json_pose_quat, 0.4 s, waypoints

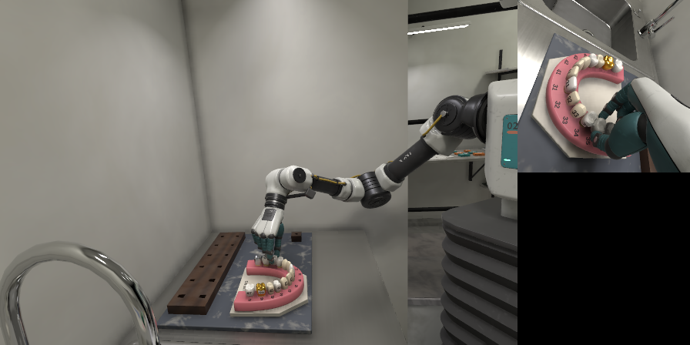R 474 -377 78, 2 -1 -100, 74 67 1, 9, tips 15 30 124, 15 62 125, 7 45 63, -10 42 56, -22 41 51. Base. Camera 756 385 486, -32 -93 -19, -94 34 -9
{"arm": {"position": [0.474, -0.377, 0.078], "rotation": [0.010, 0.404, 0.915, -0.001], "gripper": 0.009, "thumb": [0.015, 0.030, 0.124], "index": [0.015, 0.062, 0.125], "middle": [0.007, 0.045, 0.063], "ring": [-0.010, 0.042, 0.056], "little": [-0.022, 0.041, 0.051]}, "base": [0.000, 0.000, 0.000]}

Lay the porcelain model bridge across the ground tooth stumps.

{"arm": {"position": [0.474, -0.377, 0.075], "gripper": 0.000, "thumb": [0.016, 0.044, 0.120], "index": [0.018, 0.047, 0.120], "ring": [-0.010, 0.041, 0.057], "little": [-0.021, 0.040, 0.051]}, "base": [0.000, 0.000, -0.001]}
